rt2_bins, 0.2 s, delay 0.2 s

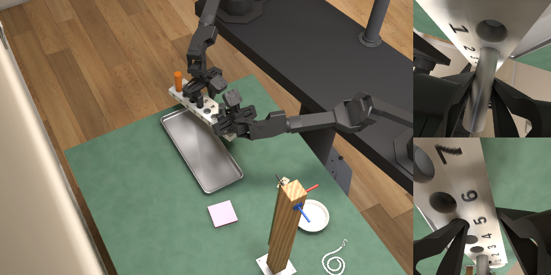R 495 -136 96, 0 26 -97, -100 -6 -2, 40. L 513 -41 144, -10 -85 -52, 99 -12 1, 23. Camera 1226 781 1550, -36 -45 -82, -77 63 -1

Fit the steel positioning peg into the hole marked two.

0 128 128 128 128 128 128 117 128 128 127 128 128 128 183
